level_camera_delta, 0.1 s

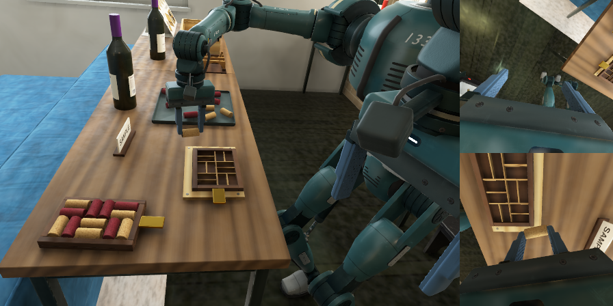R -72 394 688, 0 100 0, -95 0 -32, 44. L 167 214 205, 0 100 0, -37 0 93, 110. Base. Camera 1302, 4 56 83, 100 -8 0

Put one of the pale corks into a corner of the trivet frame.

R523509448500509500496 L500501500 B500500500
